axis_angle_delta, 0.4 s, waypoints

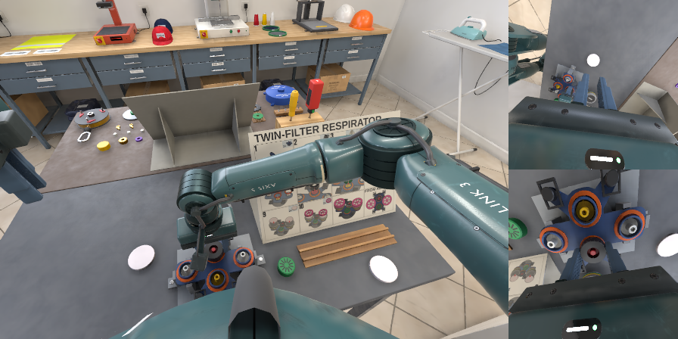R 345 95 76, 0 1 -100, -27 96 0, 43. L 325 332 318, 0 0 -100, 91 42 0, 17. Base. Head 0 45. Camera 111 0 569, 71 0 -70, 0 -100 0

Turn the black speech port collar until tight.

right position: 0.0 0.0 0.1; rotation: -0.01 0.01 -1.00 0.6; gripper: 5.3
left position: 0.0 0.0 -0.1; rotation: -0.38 0.29 0.88 0.4
base: 0.0 0.0 0.0
head: -0.4 -0.3
